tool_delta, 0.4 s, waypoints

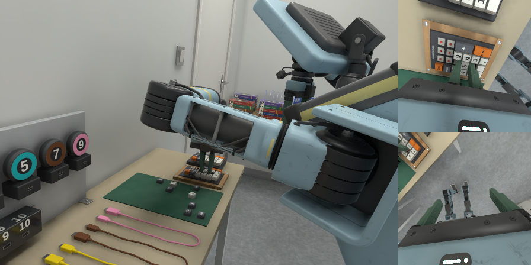R 331 165 887, 0 100 0, 68 0 73, 110. L 59 363 855, 0 100 0, 95 0 -31, 17. Base. Camera 398, 3 27 96, 99 -10 0

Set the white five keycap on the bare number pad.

R500500500 L500500502500500500510
